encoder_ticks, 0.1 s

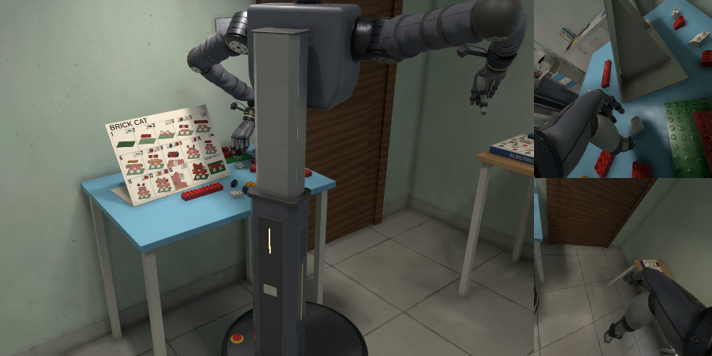R joints 66 128 -79 131 112 -40 -26, 290 -451 373, 0 0 -100, 94 34 0, 96, tips 15 -12 123, 21 106 124, 4 106 125, -13 107 122, -28 104 102. L joints 47 62 -89 85 87 -86 -158, 315 420 64, 0 0 -100, 100 -3 0, 32, tips 15 -14 124, 15 -79 126, 6 -44 74, -10 -40 66, -22 -39 60. Torso joints 830. Base. Camera -1205 -596 722, 80 46 -39, 50 -87 -1
2803,3510,1145,3536,3317,1595,1753,96,15,-12,123,21,106,124,4,106,125,-13,107,122,-28,104,102,2586,2750,1040,3015,3033,1065,250,32,15,-14,124,15,-79,126,6,-44,74,-10,-40,66,-22,-39,60,830,0,0,2048

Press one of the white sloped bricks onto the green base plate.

2803,3509,1144,3536,3317,1595,1753,96,15,-12,123,21,106,124,4,106,125,-13,107,122,-28,104,102,2570,2742,1035,2999,3025,1083,239,32,15,-15,124,15,-79,126,6,-44,74,-10,-40,66,-21,-39,60,830,0,0,2048
